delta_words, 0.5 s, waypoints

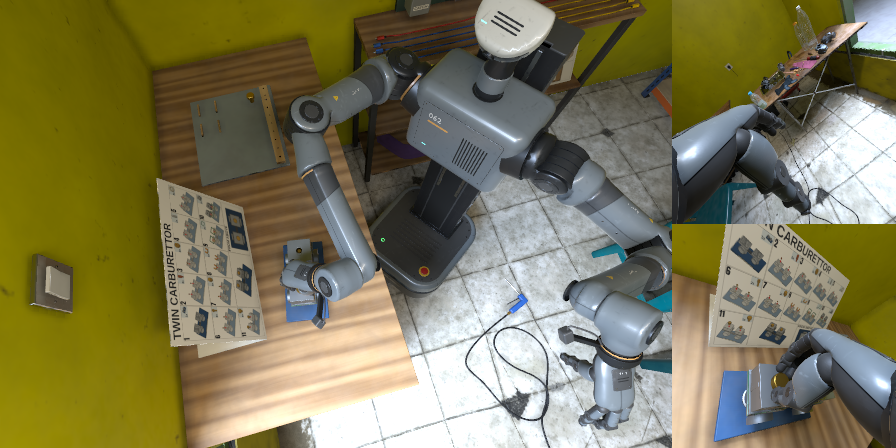R -120 919 211, -1 100 -1, -90 0 44, 23, tips 15 26 124, 25 65 125, 6 65 125, -14 43 57. L 461 825 -19, -1 100 0, -16 0 99, 96, tips 17 13 122, 29 -106 123, 6 -107 125, -18 -107 121. Base. Camera 1064, -3 92 39, 100 3 0

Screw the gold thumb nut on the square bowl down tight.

R right 2 up 1 near 1 tipaway 1 ccw 53 open 6t500497500i500503500m500502499r500500500 L near 1 B500500500
